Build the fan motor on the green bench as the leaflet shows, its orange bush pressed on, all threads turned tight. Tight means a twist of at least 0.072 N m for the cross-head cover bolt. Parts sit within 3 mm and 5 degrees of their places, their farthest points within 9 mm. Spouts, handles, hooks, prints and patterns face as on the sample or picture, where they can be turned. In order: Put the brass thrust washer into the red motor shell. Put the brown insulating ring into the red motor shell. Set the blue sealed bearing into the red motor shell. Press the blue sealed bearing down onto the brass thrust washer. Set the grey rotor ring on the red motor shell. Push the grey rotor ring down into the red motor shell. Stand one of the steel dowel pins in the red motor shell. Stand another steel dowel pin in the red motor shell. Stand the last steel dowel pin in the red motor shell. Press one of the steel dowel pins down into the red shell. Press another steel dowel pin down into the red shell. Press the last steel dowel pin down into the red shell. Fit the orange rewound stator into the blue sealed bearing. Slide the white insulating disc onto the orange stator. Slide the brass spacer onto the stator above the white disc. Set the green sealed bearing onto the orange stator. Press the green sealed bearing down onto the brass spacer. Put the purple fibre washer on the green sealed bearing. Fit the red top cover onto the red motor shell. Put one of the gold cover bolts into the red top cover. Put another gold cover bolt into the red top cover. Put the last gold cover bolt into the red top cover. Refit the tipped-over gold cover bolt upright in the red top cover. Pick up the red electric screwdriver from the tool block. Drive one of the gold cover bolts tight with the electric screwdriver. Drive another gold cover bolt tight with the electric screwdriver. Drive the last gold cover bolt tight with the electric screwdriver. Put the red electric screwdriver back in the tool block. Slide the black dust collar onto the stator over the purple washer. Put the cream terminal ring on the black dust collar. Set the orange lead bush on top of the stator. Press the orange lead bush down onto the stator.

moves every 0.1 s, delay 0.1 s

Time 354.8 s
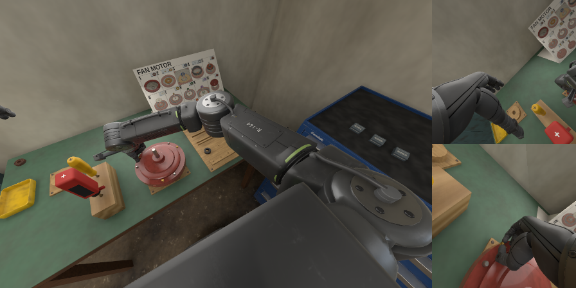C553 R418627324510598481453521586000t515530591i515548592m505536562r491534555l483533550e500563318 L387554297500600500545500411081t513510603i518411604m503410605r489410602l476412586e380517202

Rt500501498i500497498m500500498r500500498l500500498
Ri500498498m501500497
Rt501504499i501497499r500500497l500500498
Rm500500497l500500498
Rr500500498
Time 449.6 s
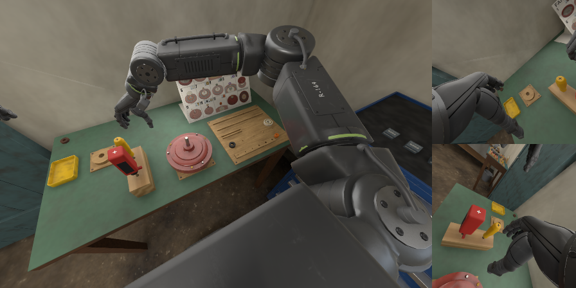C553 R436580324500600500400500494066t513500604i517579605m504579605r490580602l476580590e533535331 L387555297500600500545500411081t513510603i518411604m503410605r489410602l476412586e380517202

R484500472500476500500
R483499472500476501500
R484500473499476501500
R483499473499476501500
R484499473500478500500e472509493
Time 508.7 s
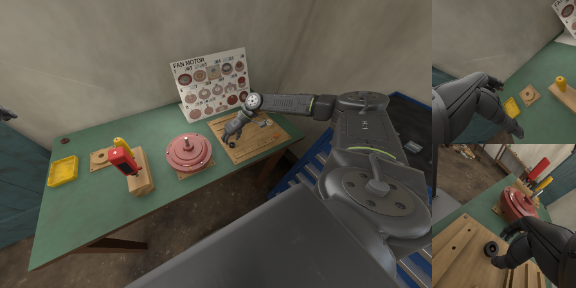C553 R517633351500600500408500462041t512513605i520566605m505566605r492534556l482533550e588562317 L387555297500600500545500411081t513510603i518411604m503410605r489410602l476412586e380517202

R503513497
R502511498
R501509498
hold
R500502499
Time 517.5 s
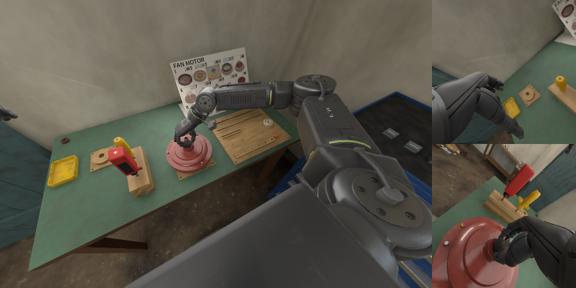C553 R469616335500600500405500470025t512521604i519558605m505558605r491536547l482535542e562559330 L387555297500600500545500411081t513510603i518411604m503410605r489410602l476412586e380517203

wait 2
R500501499t501511498i499495499m500495499
R500500499t500500501i500499500m500499500
Rt500499500i500501500m500501500
R501498500t500499500i500502500m500502500
R501493500t500499499i500503500m500503500
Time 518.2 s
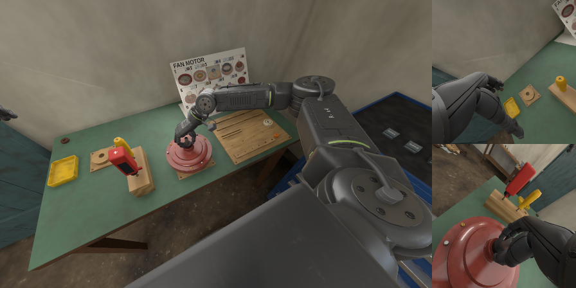C553 R469616335500600500405500470028t512518605i519558605m505559605r491536547l482535542e562559330 L387555297500600500545500411081t513510603i518411604m503410605r489410602l476412586e380517202

R501486499t500498500i500503500m500503500
R501478499t500492500i500508500m500508500r500499503l500499503
R501470499t500488500i500513500m500513500e501484501
R501460499500501500500t500489500r500498506l501498505
R503454500500503500500l501499502
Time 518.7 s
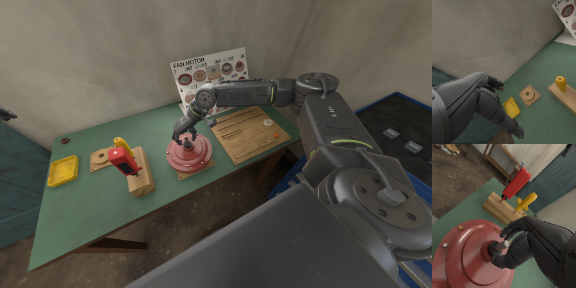C553 R469609335500600500405500470048t512509605i519570605m505570605r491535550l481534545e563554330 L387555297500600500545500411081t513510603i518411604m503410605r489410602l476412586e380517202

R517459508500507500500r500500503
R533470517500512500500r500500502l500500501
R548487525500515500500
R557500530500517500500r500500502e547500480
R562510532500517499500l500500501e546501478
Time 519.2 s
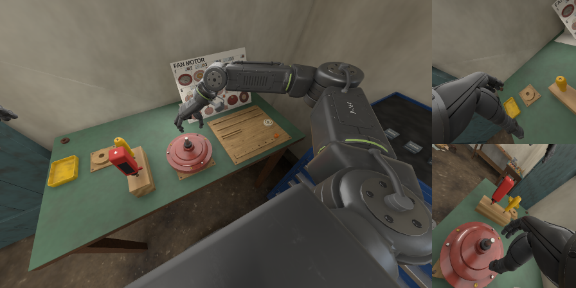C553 R479596341500600500401500484057t512504605i519574605m505574605r491534554l482533548e576550326 L387555297500600500545500411081t513510603i518411604m503410605r489410602l476412586e380517202

R563514532500518499500l501500501
R562515532500518499500l501500501
R562515532500518500500l501500501
R562515533500517500500l500500501
R563515533500517500500l500500501
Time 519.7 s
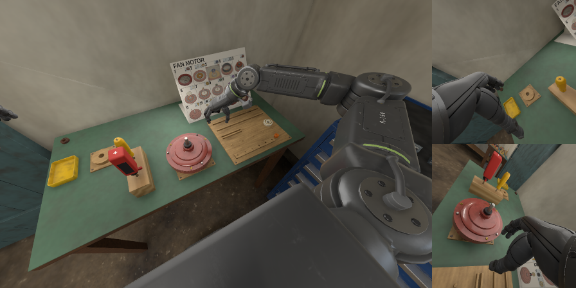C553 R505602355500600500400500509057t512504605i519574605m505574605r491534555l482533549e592552315 L387555297500600500545500411081t513510603i518411604m503410605r489410602l476412586e380517202

R562515533500517499500
R562515532501518499500
R562514532501518499500
R562515532501518499500
R562515533500518499500
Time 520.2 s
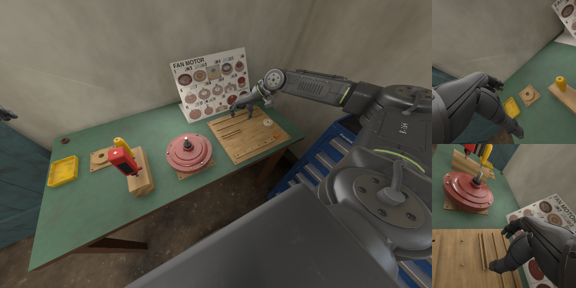C553 R530608369500600500406500534057t512504605i519574605m505574605r491534555l482533550e600553306 L387555297500600500545500411081t513510603i518411604m503410605r489410602l476412586e379517202

R562515533500517500500
R562516532500518500500
R561517532501518500500
R556522529501517499500e497502505
R549529525501516499500
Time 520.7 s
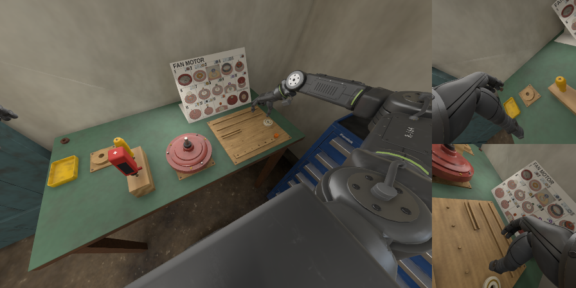C553 R556616383499600499417500556057t512504605i519574605m505574605r491534555l482533550e602554305 L387555297500600500545500411081t513510603i518411604m503410605r489410602l476412586e379517202

R536533519501512499500
R525535513501508499500
R514532507
R507525503
R502516501
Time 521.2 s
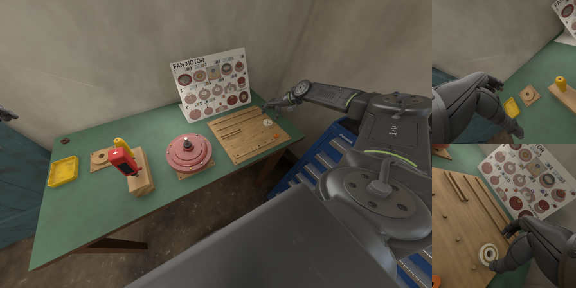C553 R569629390500600500426500567057t512504605i519574605m505574605r491534555l482533550e598558308 L387555297500600500545500411081t513510603i518411604m503410605r489410602l476412586e379517202

R500507499500501500500
hold
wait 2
R500499499
hold
hold
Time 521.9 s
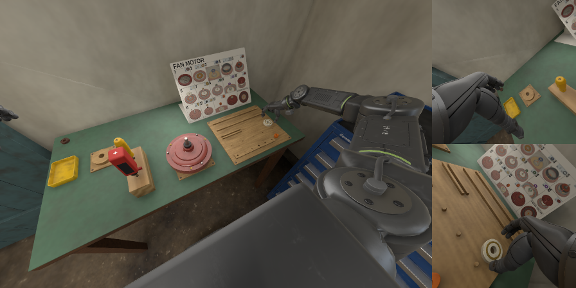C553 R569632390500600500426500568057t512504605i519574605m505574605r491534555l482533550e597559309 L387555297500600500545500411081t513510603i518411604m503410605r489410602l476412586e379517202

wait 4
R499499499
hold
hold
R499504497
R500509496
R500512496
R501512497
R501511497
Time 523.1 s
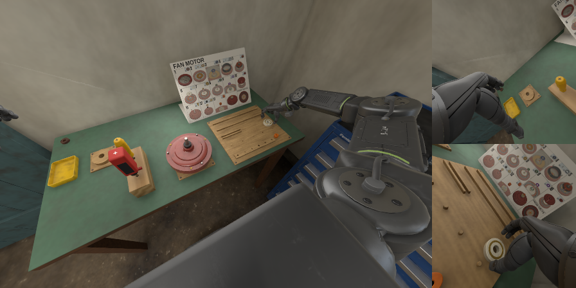C553 R569636389500600500426500568057t512504605i519574605m505574605r491534555l482533550e597560309 L387555297500600500545500411081t513510603i518411604m503410605r489410602l476412586e379517202

R501508498
R500505499
hold
hold
hold
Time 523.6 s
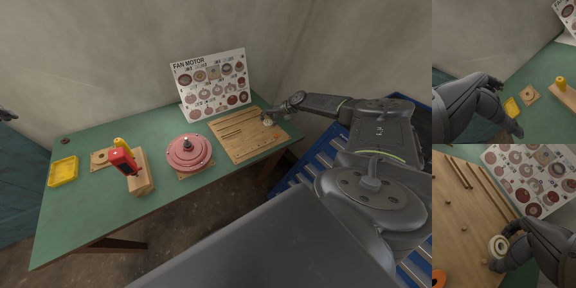C553 R569638389500600500426500568057t512504605i519574605m505574605r491534555l482533550e596561310 L387555297500600500545500411081t513510603i518411604m503410605r489410602l476412586e379517202

Rt501503500i501497500m500497500
Rt501508500i501495500m500495500
Rt500510500i500495500
Rt500504500i500495500m500495500
Rt500504500i500495500m500495500
Rt500499500i500498500m501500500
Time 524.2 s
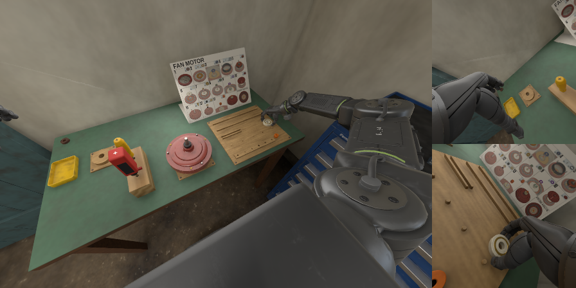C553 R569638389500600500426500568044t513511605i520567605m505568605r491534555l482533550e596561310 L387555297500600500545500411081t513510603i518411604m503410605r489410602l476412586e379517202

Rt500506499m500499499
Rt501513498i499497500m500496499r500500497l500500498
Rt501517498i499494500m500493499l501500498
Rt501514498i499493499m500493499
Rt501514498i499491499m500491498r500500498l501501498
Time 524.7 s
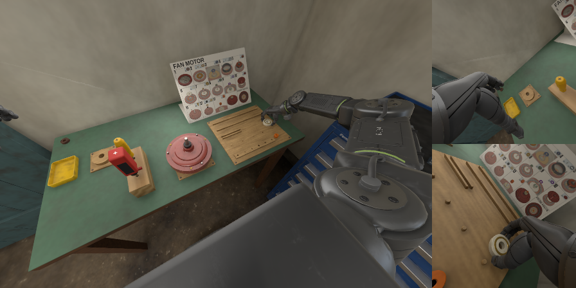C553 R569638389500600500426500568042t513514604i520567605m505568605r491534553l482533548e596561310 L387555297500600500545500411081t513510603i518411604m503410605r489410602l476412586e379517202

Rr500500498
Rr500500498l500500498
Rr500500498l500500498
hold
R500494498r500500498l500500498
R500485498
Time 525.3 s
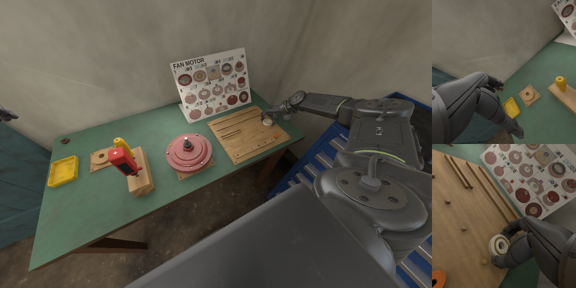C553 R569638389500600500426500568042t513513604i520567605m505568605r492534550l482534545e596561310 L387555297500600500545500411081t513510603i518411604m503410605r489410602l476412586e379517202

R496475497
R489466494m500492499r500501498l500501499
R476464488
R462467481
R450473475
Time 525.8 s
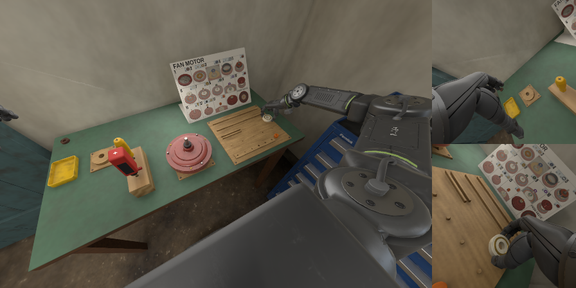C553 R563626386500600500427500568042t513513604i520567605m505568605r492535547l482534543e601556306 L387555297500600500545500411081t513510603i518411604m503410605r489410602l476412586e379517202

R443478472
R441480471500500500500
R440482471
R440482471e494496508
R440482471e492496511
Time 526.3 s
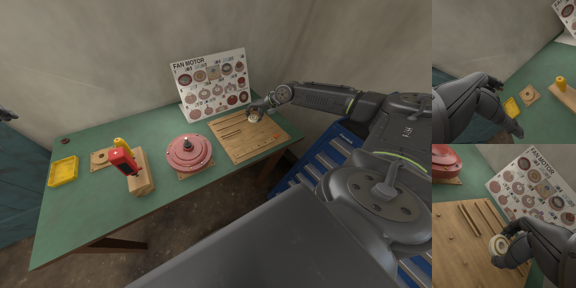C553 R539619375501600500426501568042t513513604i520567605m505568605r492535547l482534543e602554305 L387555297500600500545500411081t513510603i518411604m503410605r489410602l476412586e379517202

R440482471e487497515
R440482471e484497518
R440482470
R440482470
R441483470
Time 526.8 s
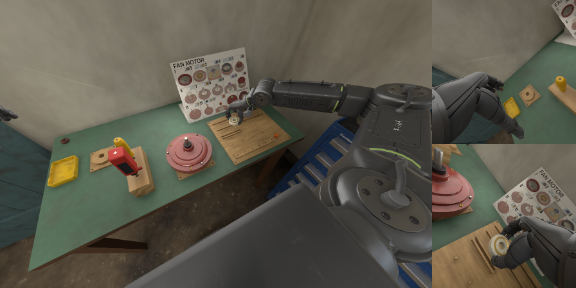C553 R514611363501600500426501568042t513513604i520567605m505568605r492535547l482534543e595552312 L387555297500600500545500411081t513510603i518411604m503410605r489410602l476412586e379517202

R441482471
R441483471
R441483471t500515497i500492499r500501499l500501500e458496528
R444484472e457494526
R448485474
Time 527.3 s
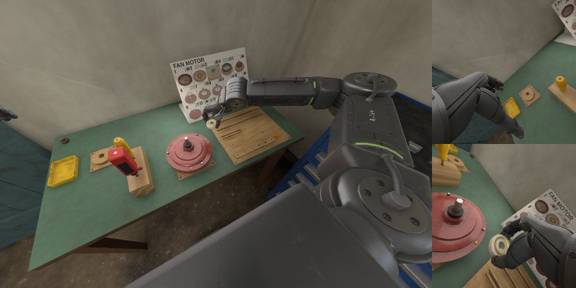C553 R489604352501600500427501568042t512513604i520567605m505568605r492536547l481535543e580551323 L387555297500600500545500411081t513510603i518411604m503410605r489410602l476412586e380517202

R453486476
R458489479
R464491482
R469494484
R476498487
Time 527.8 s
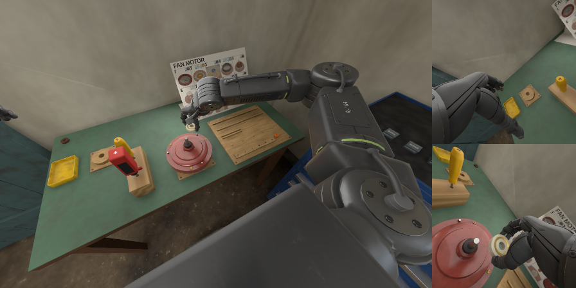C553 R471600343501600500427501568042t512513604i521567605m505568605r492536547l481535543e565550330 L387555297500600500545500411081t513510603i518411604m503410605r489410602l476412586e380517202

R483502490
R490503494
hold
R499501498
hold
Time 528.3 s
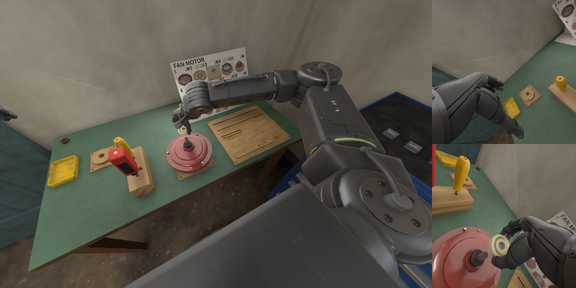C553 R467601341500600500426500568042t512513604i521567605m505568605r492536547l481535543e560551331 L387555297500600500545500411081t513510603i518411604m503410605r489410602l476412586e380517202

hold
Rt502515498
hold
hold
R502499500
hold
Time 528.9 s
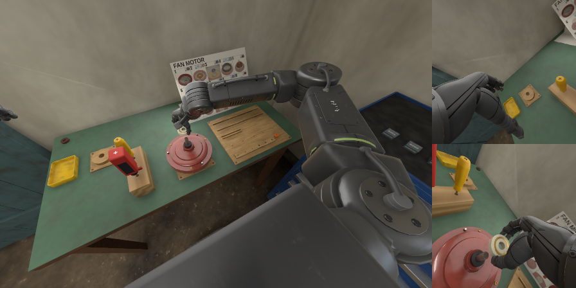C553 R467601341500600500426500568042t513513605i521567605m505568605r492536547l481535543e560551331 L387555297500600500545500411081t513510603i518411604m503410605r489410602l476412586e380517202

R502500500
hold
hold
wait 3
R502500493
R504501487
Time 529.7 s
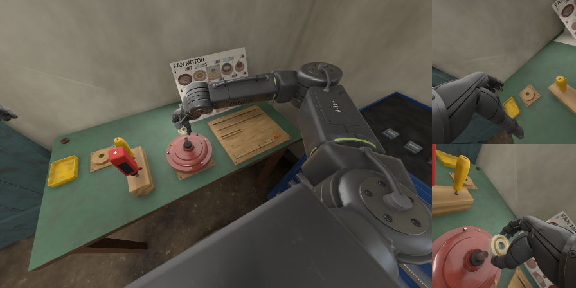C553 R467601341500600500426500568042t513513605i521567605m505568605r492536547l481535543e560551331 L387555297500600500545500411081t513510603i518411604m503410605r489410602l476412586e380517202

R505502484e502498500
R505503484
R504504488
R503505492
R502505496
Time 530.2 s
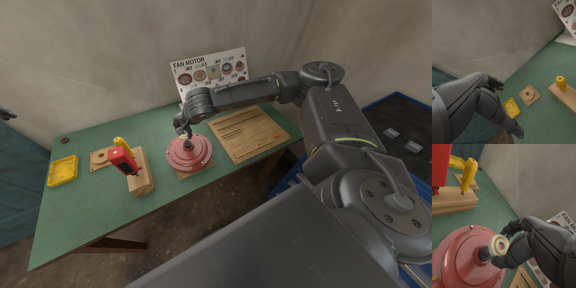C553 R469602336500600500426500568042t513513605i521567605m505568605r492536547l481535543e561551331 L387554297500600500545500411081t513510603i518411604m503410605r489410602l476412586e380517202

R501504498
R501503499
R500503499
R501503499
R501503499
